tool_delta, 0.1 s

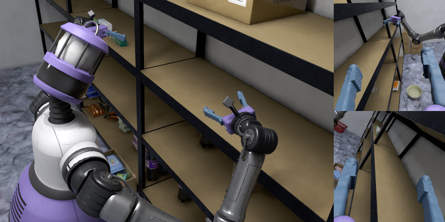R 187 526 905, -28 7 96, 90 -34 29, 100. L -209 490 1334, 69 7 -72, -72 -3 -69, 100. Camera 1197, 1 52 85, 100 -2 0

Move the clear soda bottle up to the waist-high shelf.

R482494501 L481499501
